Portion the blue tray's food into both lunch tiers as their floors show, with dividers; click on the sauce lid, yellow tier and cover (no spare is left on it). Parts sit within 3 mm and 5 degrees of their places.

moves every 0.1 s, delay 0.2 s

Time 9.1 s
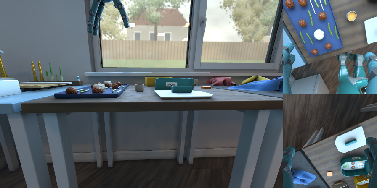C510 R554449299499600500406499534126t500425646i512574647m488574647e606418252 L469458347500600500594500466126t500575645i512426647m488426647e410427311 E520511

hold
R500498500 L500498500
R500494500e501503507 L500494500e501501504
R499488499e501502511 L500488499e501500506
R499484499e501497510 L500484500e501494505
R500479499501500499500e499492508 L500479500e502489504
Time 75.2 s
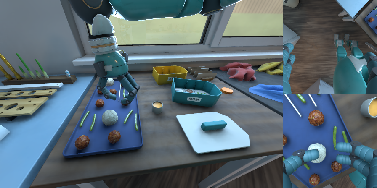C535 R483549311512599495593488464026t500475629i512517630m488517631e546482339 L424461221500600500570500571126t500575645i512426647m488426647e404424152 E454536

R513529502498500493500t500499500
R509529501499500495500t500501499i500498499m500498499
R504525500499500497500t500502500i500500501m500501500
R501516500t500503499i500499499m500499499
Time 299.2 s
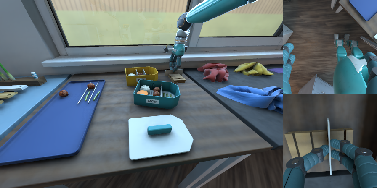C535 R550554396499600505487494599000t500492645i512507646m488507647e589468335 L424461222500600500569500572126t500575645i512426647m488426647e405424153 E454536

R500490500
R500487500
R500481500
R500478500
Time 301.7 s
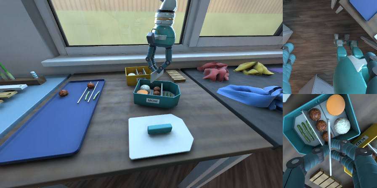C536 R513536342496600503415495552000t500492645i512507646m488507646e587460332 L424461218500600500569500572126t500575645i512426647m488426647e405424149 E454536

R498501497500498500500
hold
hold
R500504500500500501500
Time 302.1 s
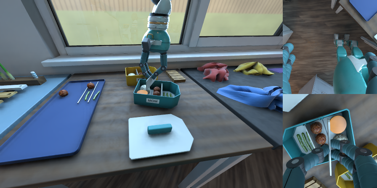C535 R509538340495600503409495542000t500492645i512507646m488507646e585462337 L424460222500600500569500572126t500575645i512426647m488426647e405424153 E454536

R500508499500499501500
R501509499
R500507500500499500500
R500506501500496500500
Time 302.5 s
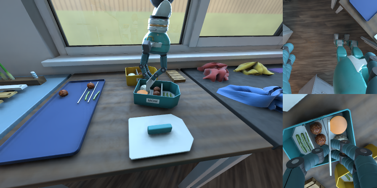C535 R509539339494600503409494541000t500492645i512507646m488507646e585463337 L424460222500600500569500572126t500575645i512426647m488426647e405424153 E454536

R500506500500492500500
R501504500500488500500
R501502500500486501500
R501501500500488501500
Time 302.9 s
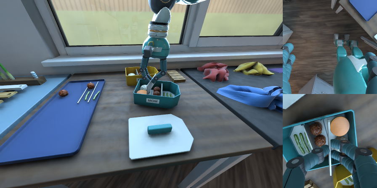C535 R509542339494600502407494535000t500492645i512507646m488507646e585464337 L424460222500600500569500572126t500575645i512426647m488426647e405424153 E454536

R501501499500491500500
R500500500
hold
hold
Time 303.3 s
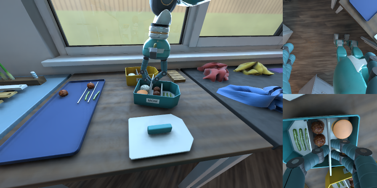C535 R510543339494600501402493518000t500492645i512507646m488507646e585464337 L424460222500600500569500572126t500575645i512426647m488426647e405424153 E454536

hold
R500500500500500501500
R501500500501500503500
R501501500
R500502499
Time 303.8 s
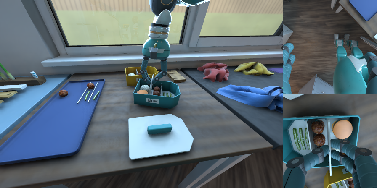C535 R510543339493600501402493517000t500492645i512507646m488507646e585464337 L424460222500600500569500572126t500575645i512426647m488426647e405424153 E454536

R500504500
R500505500
R500507500
R500509500
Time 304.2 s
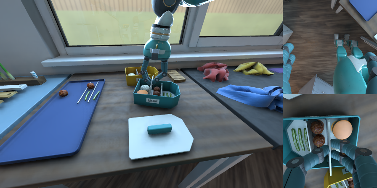C535 R510544339491600502402491517000t500492645i512507646m488507646e586464336 L424460222500600500569500572126t500575645i512426647m488426647e405424153 E454536

R500510500
R500510500
R500509500
R500508500500500501500
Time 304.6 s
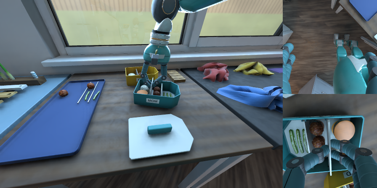C535 R510548339491600502402491517000t500492645i512507646m488507646e586466336 L424460222500600500569500572126t500575645i512426647m488426647e405424153 E454536

R500506500
R500504500
hold
hold
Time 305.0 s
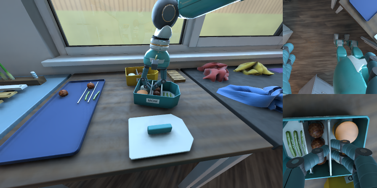C535 R510551339490600502402490517000t500492645i512507646m488507646e586467336 L424460222500600500569500572126t500575645i512426647m488426647e405424153 E454536

R500500500
hold
Rt500511495i500492497m500490496
Rt500504499i500497499m500497499
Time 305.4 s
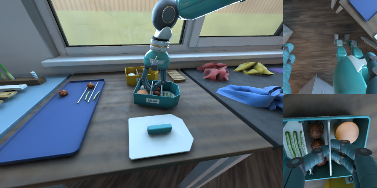C535 R510552339490600502402490517000t500492645i512507646m488507646e586468336 L424460222500600500569500572126t500575645i512426647m488426647e405424153 E454536

Rt500499500i500501500m500501500
Rt500498500i500502500m500502500
Rt500497499i500503499m500503499
Rt500496500i500504500m500504500
Rt500497500i500503500m500503500
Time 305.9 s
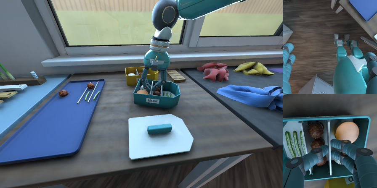C535 R510552339490600502402490517002t500490645i512509646m488509647e586468336 L424460222500600500569500572126t500575645i512426647m488426647e405424153 E454536

Ri500503500m500504500
R500499500t500498500i500502500
R500494500m500502500
R500489500i500501501
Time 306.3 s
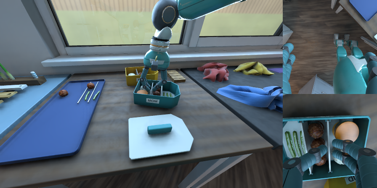C535 R510552339490600502402490517009t500487645i512512646m488512646e586468336 L424460222500600500569500572126t500575645i512426647m488426647e405424153 E454536

R500487499
R500487499500500499500
R499484501499500495500
R499483501498500491500
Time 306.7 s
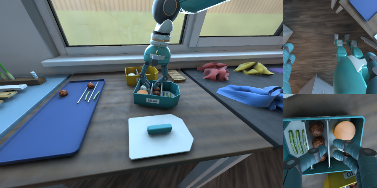C535 R510547339490600502402490517011t500485645i512514647m488513646e586466336 L424460222500600500569500572126t500575645i512426647m488426647e405424153 E454536

R499488500499499492500
hold
hold
hold
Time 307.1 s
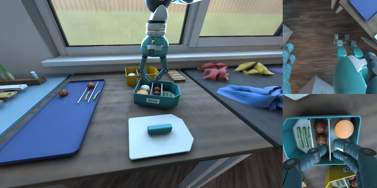C535 R510541339500600500401500517011t500485645i512514647m488513646e583465338 L424460222500600500569500572126t500575645i512426647m488426647e405424153 E454536

Rt500500501
Rt500503502i500499502m500499502
Rt500526499i500503506m500498505
Rt500545491i500496507m500496508
Rt500548484i500495506m500500508
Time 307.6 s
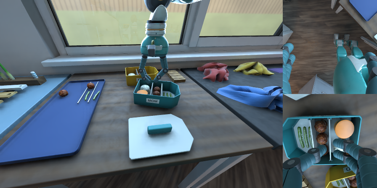C535 R510541339500600500401500517011t500486646i512514647m488514647e582465338 L424460222500600500569500572126t500575645i512426647m488426647e405424153 E454536

Rt500534485m500496503
Ri500494500m500494500
Rt500521486i500494500m500494499
Rt500516488i500495500m500494500
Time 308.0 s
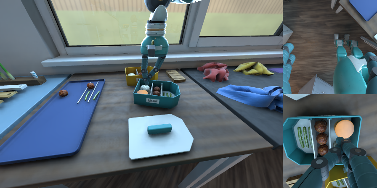C535 R510541339500600500401500517000t500519644i512521657m488521657e582465338 L424460222500600500569500572126t500575645i512426647m488426647e405424153 E454536

R499499500
R496496498499498500500i500492500
R493493497499496500500t500516487m500495500
R492493496500496500500t500517485i500491499m500493499
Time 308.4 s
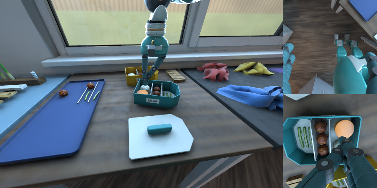C535 R510541339500600500401500517000t500522643i512524658m488525658e582465338 L424460222500600500569500572126t500575645i512426647m488426647e405424153 E454536

R493494496500497500500i500487499
R496497498i500487498m500491499
R499499500500499500500
Rt500519483i500490499
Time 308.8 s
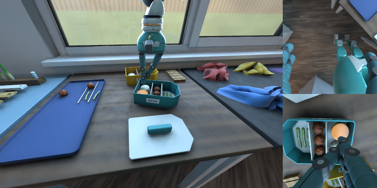C535 R507538337500600500401500511000t500520644i512523658m488523658e580465339 L424460222500600500569500572126t500575645i512426647m488426647e405424153 E454536

Ri500494499
R500502499t500519483m500493499
R498509496t500518483i500492499m500494499
R496517492t500519481i500495500
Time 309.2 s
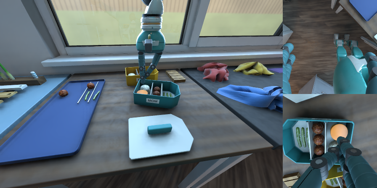C535 R506538337500600500401500510000t500520643i512522658m488523658e580465339 L424460222500600500569500572126t500575645i512426647m488426647e405424153 E454536

R496520493500500499500t500515485i500496500
R498518496t500518482
R500514498t500516485i500493499m500495500
R500511500t500516484i500494499
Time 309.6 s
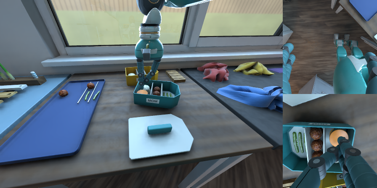C535 R505544335501600500401501511000t500519642i512523658m488522658e577469339 L424460222500600500569500572126t500575645i512426647m488426647e405424153 E454536

R500509500e498501500
R500508500i500498500
R501512500t500516484i500493499
R501516500t500516484i500492499
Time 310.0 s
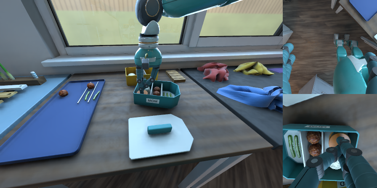C535 R505549335501600500401501511000t500518642i512520657m488521658e576471339 L424460222500600501569500572126t500575645i512426647m488426647e405424153 E454536

R502516500i500491499
Ri500491499
R503515500499500497500i500489498m500498500
R503515500t500517484m500497500
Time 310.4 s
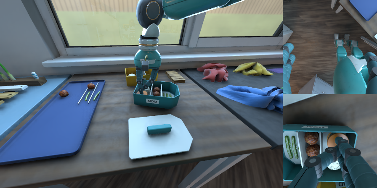C536 R506550332498600500401498511000t500517641i512518657m488520658e578472336 L425461219500600501570500572126t500575645i512426647m488426647e406424150 E454536

Ri500491498m500496500
Rt500517484i500495499m500496499
Rm500495499
Ri500496499m500494499
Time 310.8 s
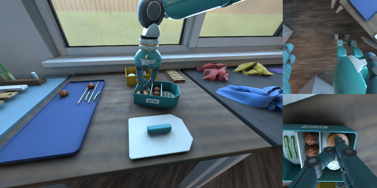C536 R506550332498600501401497511000t500515642i512516657m488519657e579472336 L425461219500600500570500572126t500575645i512426647m488426647e406424150 E454536

Rt500517484m500493499
Rm500492498
R505511499t500520481m500489498
R505507499t500517484m500487497
R505504499t500519483m500484497
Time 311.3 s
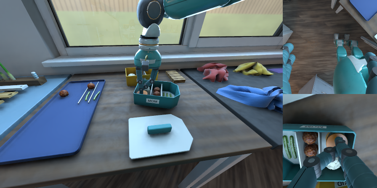C536 R505550332497600501401497511000t500516641i512517657m488518657e579472336 L425461219500600500570500572126t500575645i512426647m488426647e406424150 E454536

R505500499
R504495499m500482496
R502490500m500493499
R500486501m500498500
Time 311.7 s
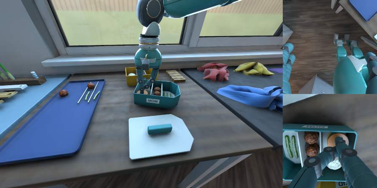C535 R504548327499600500401499511000t500516641i512518657m488517657e577469332 L423459215500600500570500572126t500575645i512426647m488426647e404422146 E454536

R500486500500501499500m500499500
R499487499502510499500t500520482i500496499m500496499
R498489497504521499500t500519483
R494493493506532497500
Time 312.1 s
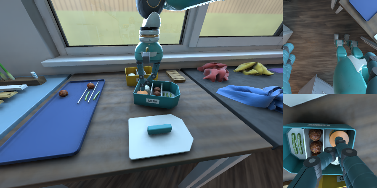C535 R505544335501600500401501511000t500517641i512518657m488519657e577469339 L424460222500600501569500572126t500575645i512426647m488426647e405424153 E454536

R490496489507538496500t500519483
R488498488507538495500t500520482
R489499489506536495500t500519482
R492499492504528496500t500519483e477505503
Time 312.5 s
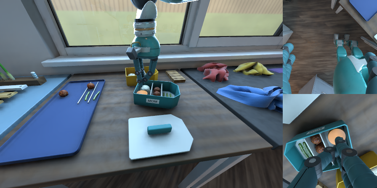C535 R503540332505600507414501552000t500516641i512518657m488519657e572470340 L424460222500600501569500572126t500575645i512426647m488426647e405424153 E454536

R495499495503518497500t500517484
R497500497501509498500t500518483
R499501499500503499500t500521481
Rt500518484
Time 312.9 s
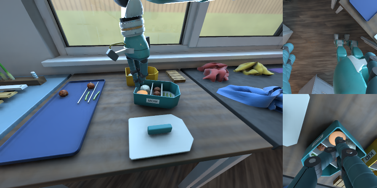C535 R499539328515598509443501582000t500517641i512518657m488519657e562473342 L424460222500600500569500572126t500575645i512426647m488426647e405424153 E454536

Rt500518484
R500501500
R501507499500498501500
R501515499500495501500t500521481
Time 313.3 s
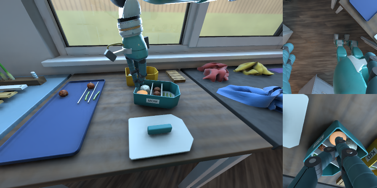C535 R499540328516598509445501584000t500516641i512518657m488519657e561473342 L424460222500600501569500572126t500575645i512426647m488426647e405424153 E454536

R501518500500495501500t500519483
R501516500500497501500t500519483
R500512500500498500500t500518484
R500509500t500519483
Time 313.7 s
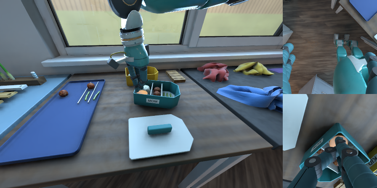C535 R499545328514599510441500580000t500517641i512518657m488519657e562475342 L424460222500600500569500572126t500575645i512426647m488426647e405424153 E454536

R500507500t500521481
R500506500t500517484
R500505499
R501504499t500517485
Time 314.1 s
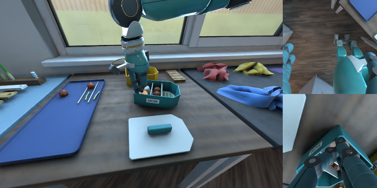C535 R499549328514598510440501580000t500517641i512518657m488519657e562478341 L424460222500600501569500572126t500575645i512426647m488426647e405424153 E454536

Rt500521481
Rt500518484
R502503499
hold
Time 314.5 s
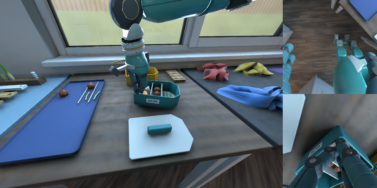C536 R501550325514599510440500580000t500517641i512518657m488519657e564478338 L425461219500600501570500572126t500575645i512426647m488426647e406424150 E454536

Rt500521482
R502503499t500519483
hold
Rt500517485
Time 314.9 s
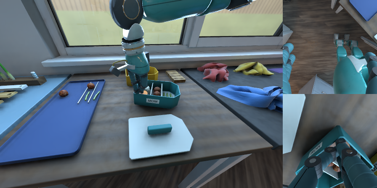C535 R499550328513599511440500580000t500517641i512519657m488519657e562478341 L424460222500600500569500572126t500575645i512426647m488426647e405424153 E454536

Rt500519483
hold
R502502500t500517485
R503502500
R503502500t500517484
